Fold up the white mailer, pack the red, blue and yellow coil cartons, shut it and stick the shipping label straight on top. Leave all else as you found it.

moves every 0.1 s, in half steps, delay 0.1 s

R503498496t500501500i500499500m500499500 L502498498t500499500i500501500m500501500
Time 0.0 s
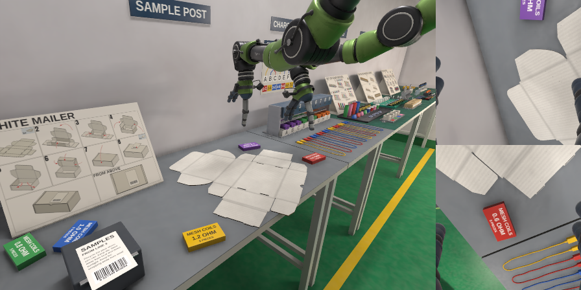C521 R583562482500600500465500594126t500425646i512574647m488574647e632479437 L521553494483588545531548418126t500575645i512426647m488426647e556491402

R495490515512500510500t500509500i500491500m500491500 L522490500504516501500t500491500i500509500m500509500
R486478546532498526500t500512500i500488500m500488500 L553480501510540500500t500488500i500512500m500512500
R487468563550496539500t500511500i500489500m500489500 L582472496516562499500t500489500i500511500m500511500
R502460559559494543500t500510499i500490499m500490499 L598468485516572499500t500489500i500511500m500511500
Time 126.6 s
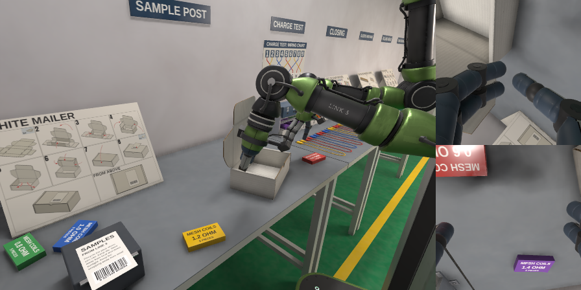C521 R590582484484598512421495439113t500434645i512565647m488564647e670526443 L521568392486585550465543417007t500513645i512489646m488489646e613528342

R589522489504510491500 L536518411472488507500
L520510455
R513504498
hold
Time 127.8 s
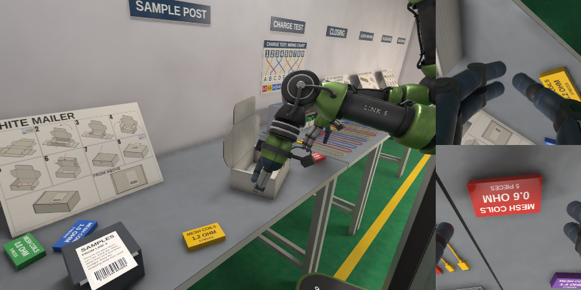C521 R604586482490598515417500444113t500434645i512565647m488564647e677522440 L526571377480591536469529409007t500513645i512489646m488489646e621525339

hold
R504528501
R506556503
R506574501
R504572501
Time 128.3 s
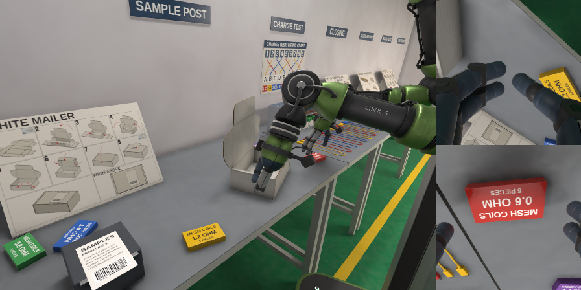C521 R605591483490598515417500444113t500434645i512565647m488564647e677523440 L526571377480591536469529409007t500513645i512489646m488489646e621525338

R502556500
R500540500
hold
hold
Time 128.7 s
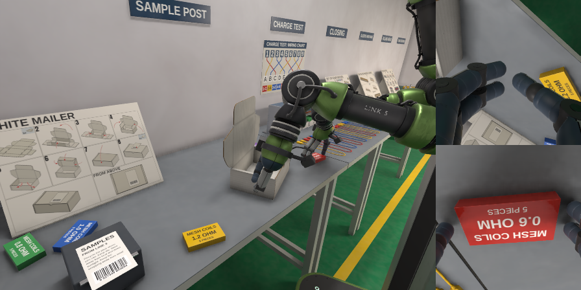C521 R605600483490598515417500444113t500434645i512565647m488564647e675523440 L526571377480591536469529409007t500513645i512489646m488489646e621525338

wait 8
Ri500499500
R502498500
R502482500
R500460500
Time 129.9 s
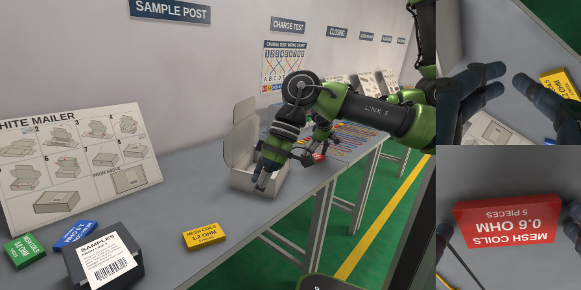C521 R605600483490598514417500444113t500434645i512564646m488564647e675523440 L526571377480591536469529409007t500513645i512489646m488489646e621525338

R500428500
R490408498
R450406497503492509500
R402418493503482519500
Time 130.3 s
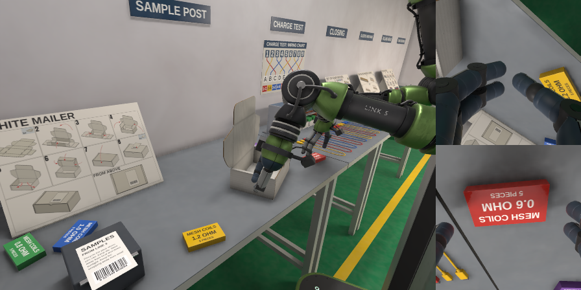C521 R604589483490598515417500443112t500434645i512564646m488564647e677523440 L526571377480591536469529409007t500513645i512489646m488489646e621525338

R364426478504470525500
R353430460501464527500
R358430432499456526500
R370432410497452526500
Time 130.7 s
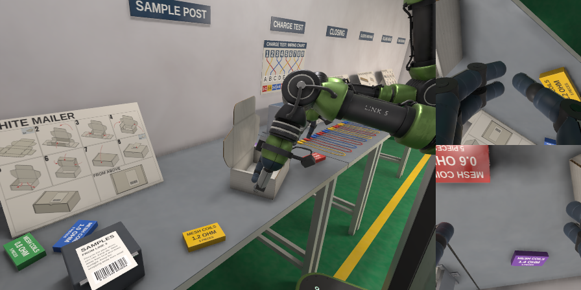C521 R584577479476596514428492431112t500434645i512564646m488564647e671526446 L526571377480591536469529409007t500513645i512489646m488489646e621525338

R386434386496448524500
R401438373494446521500
R413448359493446517500
R416458355492446511500
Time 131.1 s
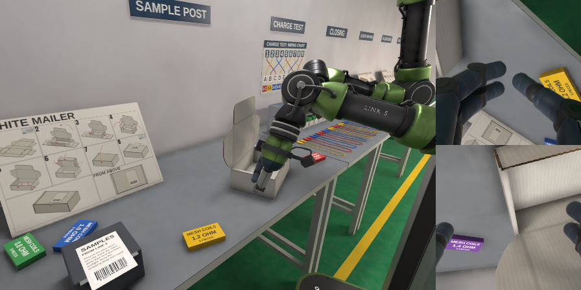C521 R565566461462592503451483414112t500434645i512564646m488564647e662528453 L526571377480591536469529409007t500513645i512489646m488489646e621525338

R406482364491454503500
R394510386493464493500
R403556438496480479500
R427588489497496469500
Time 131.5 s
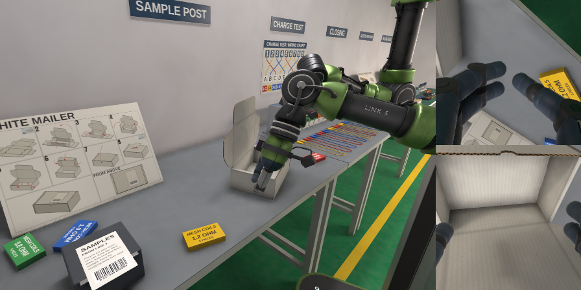C521 R547565439463593490474480406112t500434645i512564646m488564647e643531452 L526571377480591536469529409007t500513645i512489646m488489646e621525338

R459580515501502472500
R483548517
hold
hold
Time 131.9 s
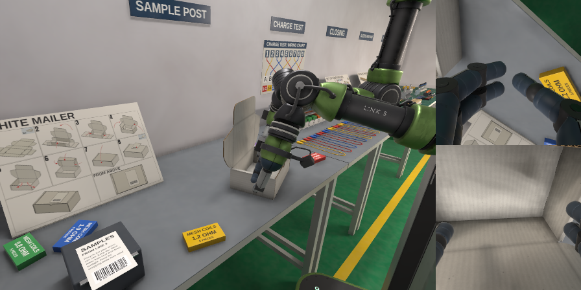C521 R542576441475596490471483406112t500434645i512564646m488564647e634531450 L526572377480591536469529409007t500513645i512489646m488489646e621525338

hold
hold
R494458523499510516500
R493420552499522528500
